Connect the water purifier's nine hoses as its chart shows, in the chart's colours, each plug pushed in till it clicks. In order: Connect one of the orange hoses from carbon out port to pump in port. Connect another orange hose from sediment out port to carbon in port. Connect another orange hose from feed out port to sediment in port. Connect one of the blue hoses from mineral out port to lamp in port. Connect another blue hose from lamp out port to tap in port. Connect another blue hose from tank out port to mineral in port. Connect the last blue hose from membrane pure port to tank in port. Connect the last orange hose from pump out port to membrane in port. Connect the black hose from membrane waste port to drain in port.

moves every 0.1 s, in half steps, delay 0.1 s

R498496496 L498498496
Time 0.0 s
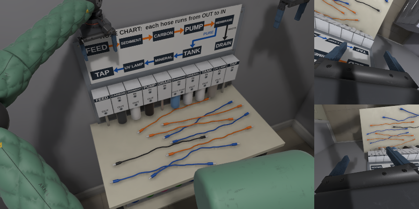C545 R627620478500600500413500451110e689585368 L443636454500600500413500451110e401599335

R498496496
R500498497
R501500498502500501500
R500504500503500503500 L501496496
R502506501504500501500
R502510504506500502500
R502512507506500505500
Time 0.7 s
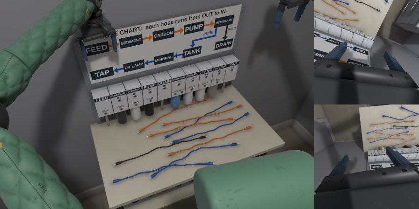C545 R628622479499600502413500451110e691587368 L443636454500600500413500451110e401599335

R502514507506500505500
R501518508508500506500
R500520510508500506500
R501522511509500508500
R500522513512500507500
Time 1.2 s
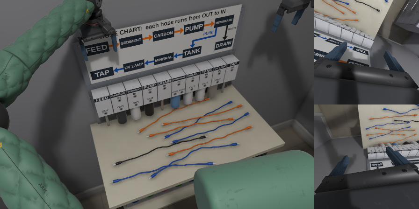C545 R628628482493599509413498451110e696594368 L443636454500600500413500451110e401599335

R496524515512500507500
R493528515512500510500
R491530518514500511500
R489530520514498511500e520550526
R485530519514498511500e520554526
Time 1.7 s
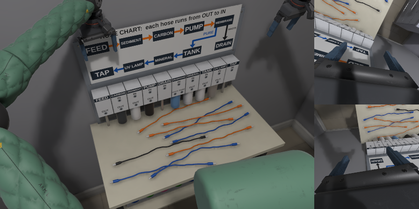C545 R627636488484597520413496450110e703605370 L443636454500600500413500451110e401599335

R479530519516498513500
R474528520517498514500
R469528519517496517500
R465526518519496518500
R459524518519496518500e515570533
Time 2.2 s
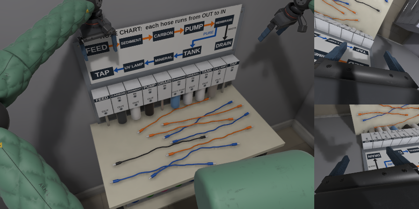C545 R620645494471589534415492447110e709620373 L443636454500600500413500451110e401599335

R452522518520496519500e512576536
R446520516522494520500e509578536
R445510514526490519500
R445496514537484512500
R443484513547480505500
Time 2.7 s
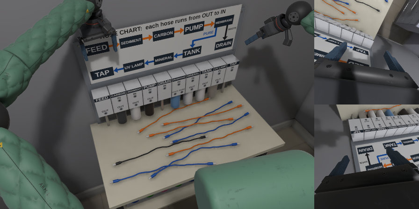C545 R606651500453573549421491439110e713638379 L443636455500600500413500451110e401599335

R440474508553476502500
R433466500557474500500e499564530
R426460489558472501500e498570532
R438452491561476498500e495560529
R462442500563482492500e497552523
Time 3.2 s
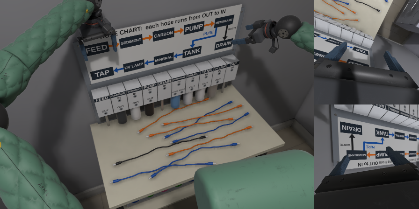C545 R589643502439542567437526426110e714650382 L443636454500600500413500451110e401599335

R477432502567484487500e498544519
R481428495568486486500e495538519
R476428485569486484500e495536519
R472430477571486483500e492536522
R468434466572486481500e494534521
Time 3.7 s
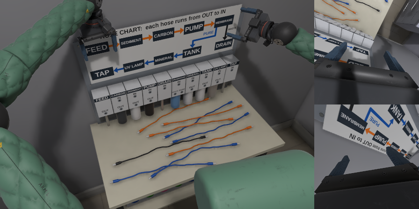C545 R582625501431505572454574451110e714657384 L443636454500600500413500451110e401599335

R464434455573486480500e491526521
R462438446573486480500e490524522
R461448437573486480500e488526524
R458454428575484481500e488524524
R456462418575484481500e490522522
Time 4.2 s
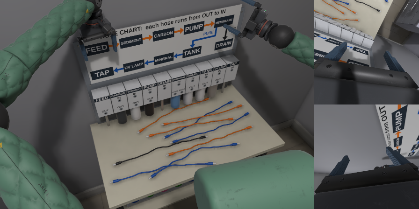C545 R572610488420475555475596508110e713662387 L443636454500600500413500451110e401599335

R455472412575484481500e490520525
R455482409575484481500
R456490405576484479500
R457504404573484480500
R460514403573484480500
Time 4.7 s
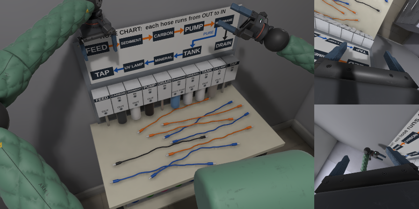C545 R560605464408464519486571569110e711664390 L443636454500600500413500451110e401599335

R463524406572482481500
R466532408572480481500
R471540415570480480500
R474550417570480480500e484510526
R480556427566478482500e484504523 Le509504515
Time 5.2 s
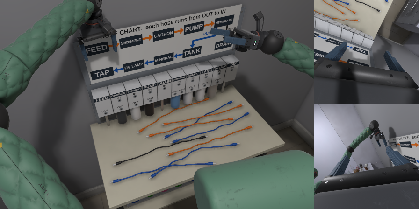C545 R550614440403482483480515597110e708666394 L443636454500600500413500451110e401599335

R484562431568476480500e481504523
R488576426579472476500e479504526
R491590426587470472500e479498526
R497590441581470473500e481494526 Le509506515
R503572464563474476500e481496523
